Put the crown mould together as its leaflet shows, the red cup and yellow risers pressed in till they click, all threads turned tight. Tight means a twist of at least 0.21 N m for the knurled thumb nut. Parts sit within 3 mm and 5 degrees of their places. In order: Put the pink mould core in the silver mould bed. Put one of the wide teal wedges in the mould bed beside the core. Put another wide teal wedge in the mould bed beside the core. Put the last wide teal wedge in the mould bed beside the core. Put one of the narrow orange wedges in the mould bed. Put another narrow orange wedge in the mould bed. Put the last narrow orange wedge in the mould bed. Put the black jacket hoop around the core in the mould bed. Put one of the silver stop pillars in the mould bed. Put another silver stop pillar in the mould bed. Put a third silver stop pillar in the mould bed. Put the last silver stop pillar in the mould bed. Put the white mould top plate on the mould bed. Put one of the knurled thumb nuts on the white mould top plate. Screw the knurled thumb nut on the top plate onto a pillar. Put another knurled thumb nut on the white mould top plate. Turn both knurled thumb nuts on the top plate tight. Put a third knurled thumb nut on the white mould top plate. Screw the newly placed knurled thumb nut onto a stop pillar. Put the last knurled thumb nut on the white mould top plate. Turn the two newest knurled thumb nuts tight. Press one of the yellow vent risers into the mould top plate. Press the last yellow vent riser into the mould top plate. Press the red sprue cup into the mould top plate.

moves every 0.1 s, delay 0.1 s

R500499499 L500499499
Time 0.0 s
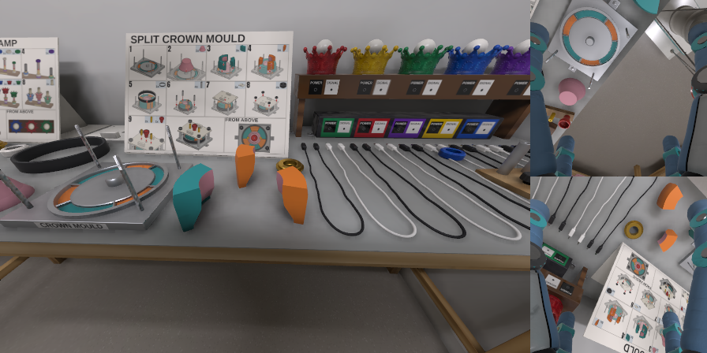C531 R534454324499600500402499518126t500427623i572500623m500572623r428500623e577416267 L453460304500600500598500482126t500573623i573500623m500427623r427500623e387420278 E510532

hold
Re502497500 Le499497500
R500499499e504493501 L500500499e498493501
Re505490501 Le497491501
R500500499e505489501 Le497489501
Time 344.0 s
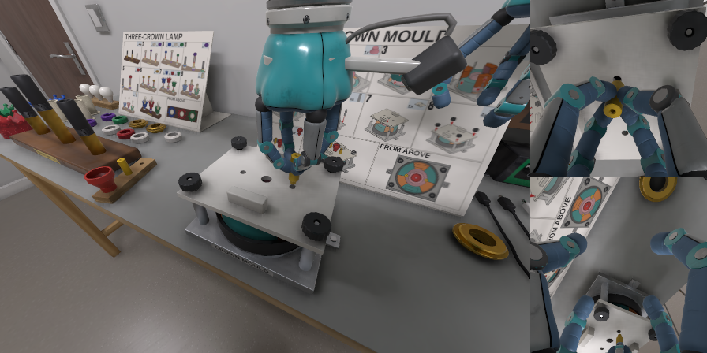C538 R564514303500600500436500423070t500459623i542500623m500542623r458500623e629470272 L508530296504600505522504403006t500508622i512500623m500488623r492500622e442443295 E500538

Lt502484489i464497465m504536466r523496483
Lt502484489i464497465m504536466r523496483
L499499500499500500500t502484489i464497465m504536466r523496484
L499500501t502484489i464497465m504536466r522496484
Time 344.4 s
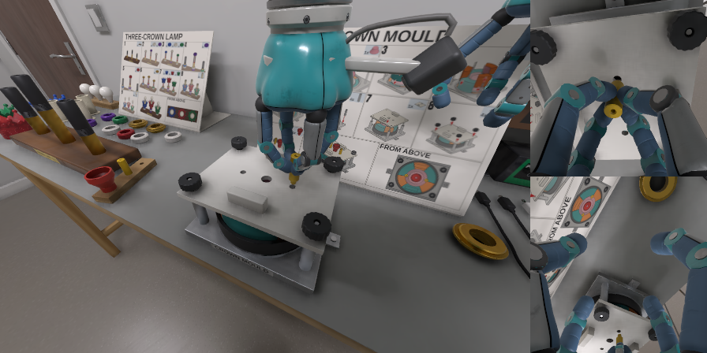C538 R564514303500600500436500423070t500459623i542500623m500542623r458500623e629470272 L508530296504600505522504402006t500508622i512500622m500488623r492500622e442443295 E500538

L500501500t502484490i464497465m504536466r522495484
L500502499t502484490i464497465m504536466r522495484
L500503499t502484489i463497464m504537464r523495483
L500504499t502483489i463497463m504537464r524495483
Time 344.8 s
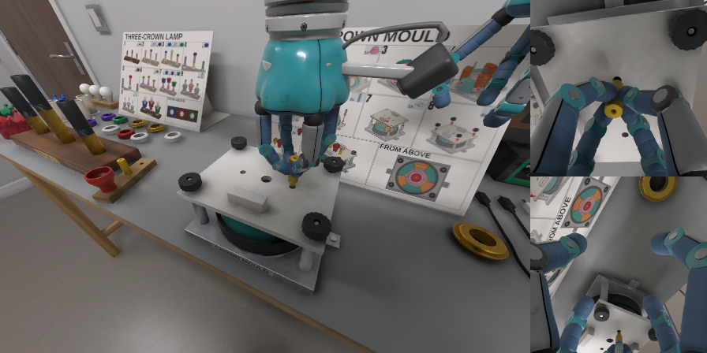C538 R564514303500600500436500423070t500459623i542500623m500542623r458500623e629470272 L508531296504600504522503402006t500508622i512500622m500488622r492500622e442444296 E500538

L500503499t502483488i462497462m504538462r525495482
L500502500t502482487i462497461m504538461r525496481
Lt502481487i462497461m504539460r526496480
L500499499t502481487i462497461m504539460r526496480
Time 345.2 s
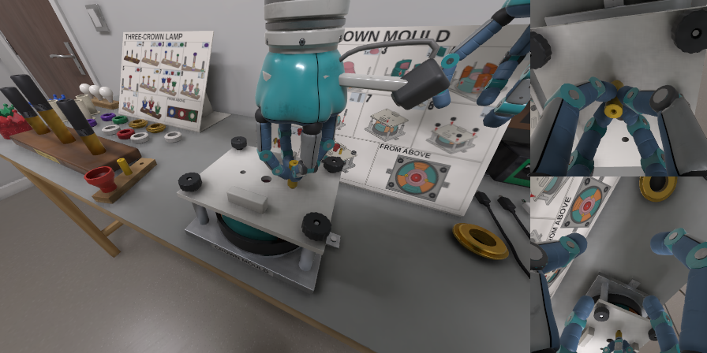C538 R564514303500600500436500423070t500459623i542500623m500542623r458500623e629470272 L508533296504600504522503402006t500507622i511500622m500488622r492500622e443445296 E500538

Lt502481486i461497460m504539460r527496478
Lt502480486i461497459m504539460r528496478
Lt502480486i461497459m504539459r528496478
L500501499t502480486i461497460m504539460r527495478
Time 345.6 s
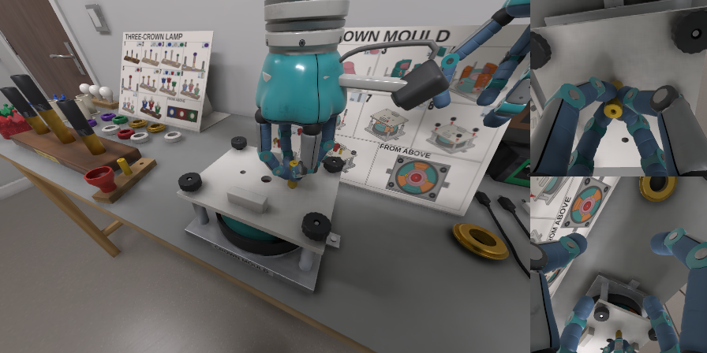C538 R564514303500600500436500423070t500459623i542500623m500542623r458500623e629470272 L508533296504600504522503402006t500507622i512500622m500488622r492500622e443445296 E500538

L500504499t502480486i462497460m504539460r527495478
L500506499t502481486i461497460m504539460r527495479
L500507499t502479485i461497458m504539458r529495477
L499510499t502477482i459497454m503541454r531496473
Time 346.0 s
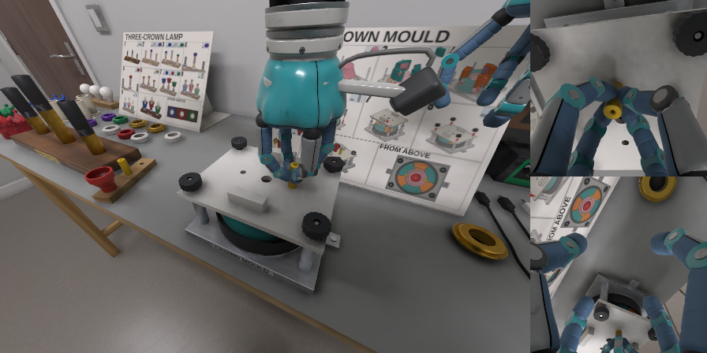C538 R564514303500600500436500423070t500459623i542500623m500542623r458500623e629471272 L508534296504600505522504402006t500507622i512500622m500488622r493500621e443446296 E500538

L499513499t502478483i459497454m504541454r531496473
Lt500473475i461500460m500540461r536500461
Lt500473476
hold
L500511500
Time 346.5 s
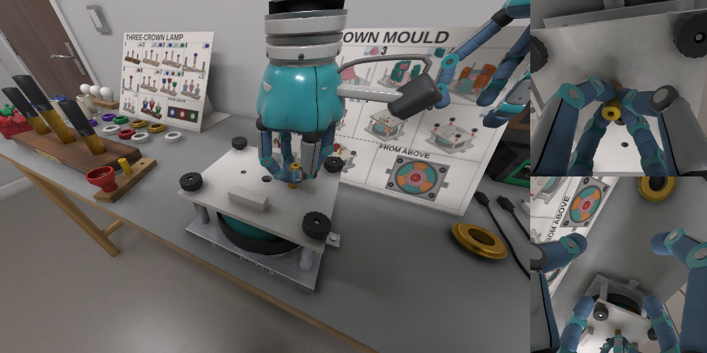C538 R564514303500600500436500423070t500459623i542500623m500542623r458500623e629471272 L508535296505600505522504403004t500506620i512500622m500488622r494500620e443446296 E500538

hold
L500507500
L500502500
L500498500
L500495500
L500495500
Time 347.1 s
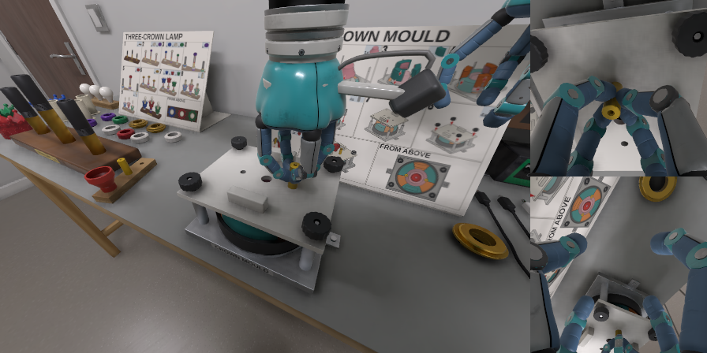C538 R564514303500600500436499423070t500459623i542500623m500542623r458500623e629470272 L508534296504600505522504402005t500506620i512500622m500488622r494500621e443446296 E500538

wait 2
Lt500484488i473500481m500527481r523500482
Lt500498499i497500499m500503499r503500499
Lt500501500i501500500m500499500r499500500
Lt500502500i502500500m500498500r498500500
